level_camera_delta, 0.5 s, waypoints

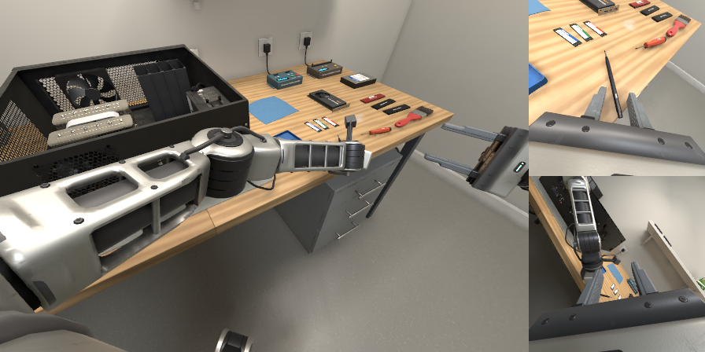R 339 243 326, -83 0 55, 22 -92 33, 50. L 253 418 502, 34 59 73, 91 0 -42, 38. Camera 409, 0 72 70, 100 0 0

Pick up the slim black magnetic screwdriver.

R499500501499500500500 L502510504500500500500
